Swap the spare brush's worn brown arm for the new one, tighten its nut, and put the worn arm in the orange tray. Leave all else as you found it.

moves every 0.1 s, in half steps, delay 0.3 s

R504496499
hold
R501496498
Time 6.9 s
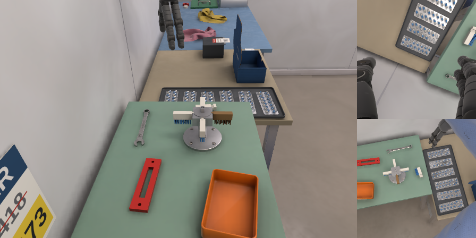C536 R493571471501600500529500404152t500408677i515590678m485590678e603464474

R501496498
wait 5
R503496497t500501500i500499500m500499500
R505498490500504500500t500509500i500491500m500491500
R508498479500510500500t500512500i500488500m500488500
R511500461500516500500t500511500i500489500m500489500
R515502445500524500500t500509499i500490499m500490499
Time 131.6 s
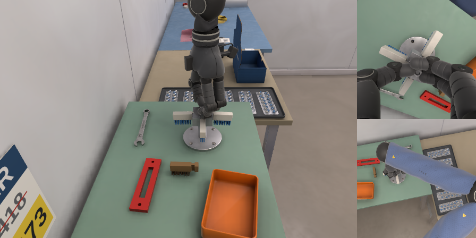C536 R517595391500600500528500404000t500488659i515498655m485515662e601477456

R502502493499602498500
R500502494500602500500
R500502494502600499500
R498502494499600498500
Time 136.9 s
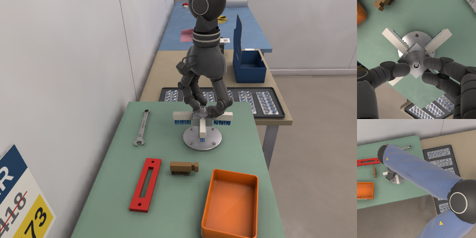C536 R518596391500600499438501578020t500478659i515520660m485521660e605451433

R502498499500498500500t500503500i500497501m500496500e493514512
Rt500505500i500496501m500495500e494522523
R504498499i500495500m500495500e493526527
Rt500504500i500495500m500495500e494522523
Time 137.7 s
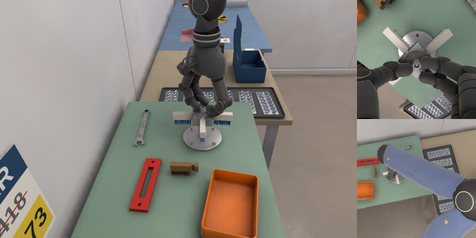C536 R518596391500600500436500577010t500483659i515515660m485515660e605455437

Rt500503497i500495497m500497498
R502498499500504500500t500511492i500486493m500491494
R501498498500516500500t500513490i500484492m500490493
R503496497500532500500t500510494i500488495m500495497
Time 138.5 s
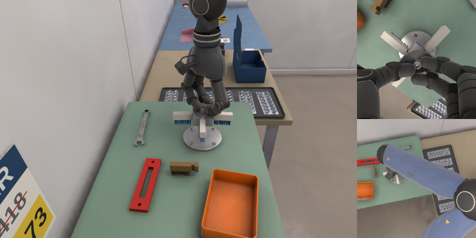C536 R518595391500600500450500586000t500486658i515515661m485501655e605456438

R500498494499598498500t500515489i500483491m500496498
R498498494499600498500t500518487i500481489m500495497
R498498494500600500500t500521484i500478487m500493495
R497498497500602500500t500522483i500477486m500492494
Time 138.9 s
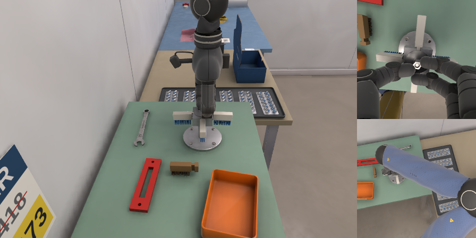C536 R518595390500600500503500600000t500486658i515515661m485501655e604460442

R497498497500600500500
R496498499500602500500t500524482i500474485m500490494
R496498501500602500500
R497498503500600500500t500525482i500473485
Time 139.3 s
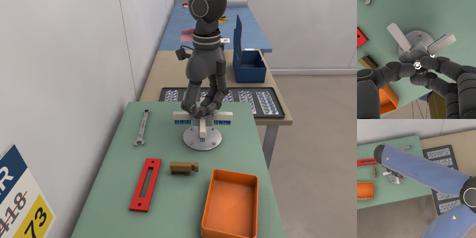C536 R517595388500600500575500567000t500487658i515515661m485499654e602464445

R497500503498602501500
R497500505498602501500t500525481i500472484m500490493
R500500506500598500500e494512508
R500502506499596498500
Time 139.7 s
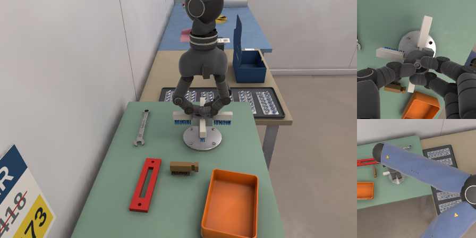C536 R516595388500600501600500500000t500487659i515515661m485498655e600469448

R502502506500598500500
R502502508500600500500
R504502507500602500500i500471483m500489492
R504502507500604500500
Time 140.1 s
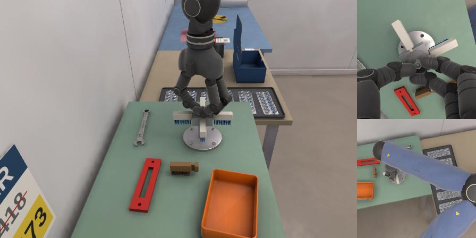C536 R514595388500600500581500442000t500488659i515516662m485498656e598471450

R506502507500604500500
R506502507500596500500
R507502504500586500500
R507502502502572499500
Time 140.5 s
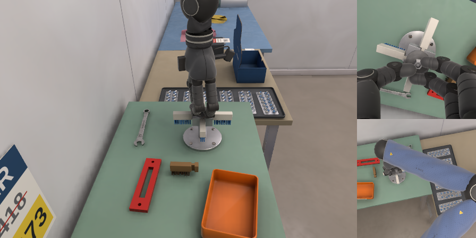C536 R514595390500600500512500401000t500488659i515516662m485498656e598476453

R507502502502560499500e499498496
R504502501502548499500
R504502501500542500500
R504502501500538500500
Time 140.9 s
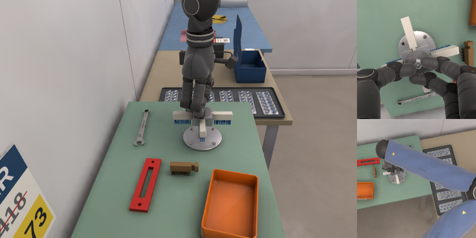C536 R514595391500600500455500411000t500488659i515516662m485498656e598480456

R504502501500534500500
R504500499502528499500
R503500497502522499500
R501502498502514499500
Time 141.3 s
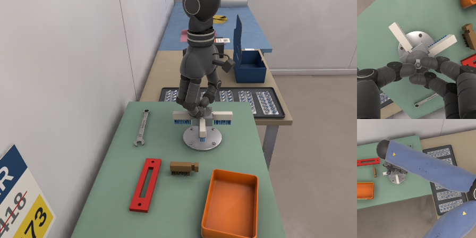C536 R515595392500600499432500427000t500488659i515515662m485498656e599480457

hold
R501502498501504502500
hold
hold
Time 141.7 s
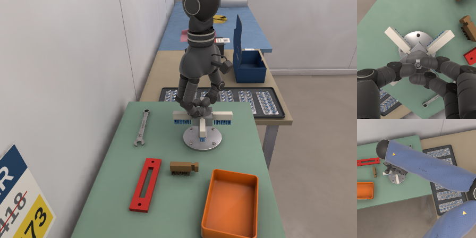C536 R515595392501600500424500435000t500488659i515515662m485498656e598481456

Rt500521486i500476487m500491494
Rt500508495i500490496m500497498
Rt500499500i500501500m500501500
Rt500498500i500502500m500502500
Rt500497500i500504500m500504500
R502498499t500496500i500506501m500505500
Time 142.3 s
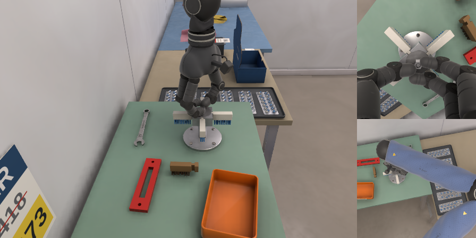C536 R515595392500600500423500436000t500488659i515515662m485498656e599481457

R502494499t500489500i500514500m500518502
R502484499t500483501i500519500m500522503e505490496
R501468498t500486500i500518499m500519503e514466483
R503454497t500496499i500504499m500511502e519448473
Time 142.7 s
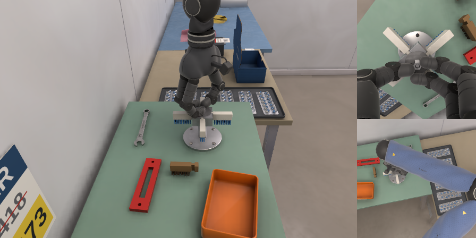C536 R515596392500600500423500436000t500485659i515515660m485501656e598481457

R503454497t500503499i500495499e517460478
R504464499i500492500m500502501e512480490
R502482499
hold
